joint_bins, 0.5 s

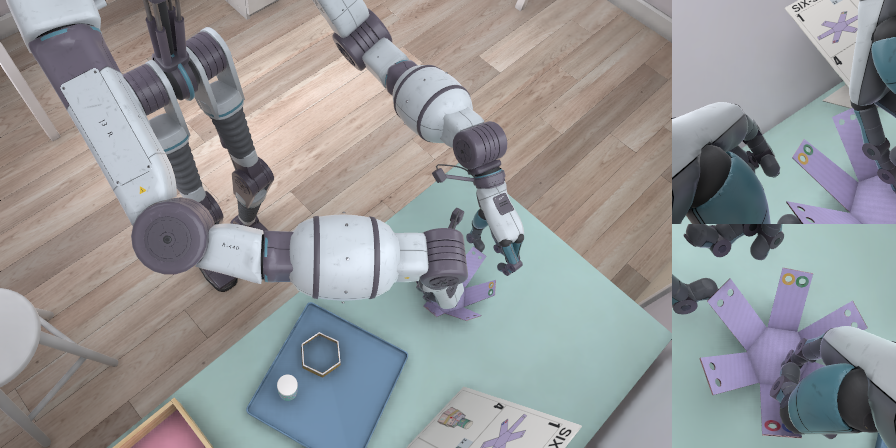R joints 65 13 -68 68 59 -83 36, 686 69 857, -57 -3 -82, 79 24 -56, 0, tips 45 96 117, 40 135 150, 7 50 80. L joints 25 23 -13 94 31 -49 1, 764 221 875, 29 -16 -94, -92 21 -32, 28, tips 27 -25 132, 24 -93 135, 9 -54 93. Torso joints 562. Base. Camera 853 -399 1932, -31 35 -88, 68 74 6

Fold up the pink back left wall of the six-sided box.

128 128 128 128 128 128 128 0 128 128 128 129 129 128 128 128 128 124 114 132 126 150 151 133 62 125 129 128 128 128 128 128 128 128 128 128 128 128
